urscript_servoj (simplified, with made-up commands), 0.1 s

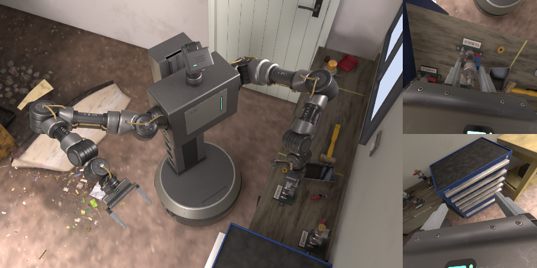R joints 62 129 -51 144 -28 6 -62, 352 -467 334, 83 20 -53, 20 -98 -6, 110. L joints 117 16 -119 99 -65 22 -157, 535 146 159, 0 0 -100, -53 85 0, 40. Torso joints 597. Base. Camera 891 -504 1560, -46 29 -84, 57 82 -4
right: servoj([1.0853, 2.2520, -0.8832, 2.5098, -0.4840, 0.0989, -1.0814])
right: rq_move(0)
left: servoj([2.0385, 0.2773, -2.0834, 1.7281, -1.1359, 0.3809, -2.7348])
left: rq_move(162)
set_torso([0.597])
set_base([0.000, 0.000, 0.0000])

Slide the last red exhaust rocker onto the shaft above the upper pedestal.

right: servoj([1.0868, 2.2533, -0.8846, 2.5098, -0.4834, 0.1000, -1.0822])
left: servoj([2.0684, 0.2782, -2.0714, 1.7242, -1.1546, 0.4133, -2.7323])
set_base([0.000, 0.000, -0.0001])
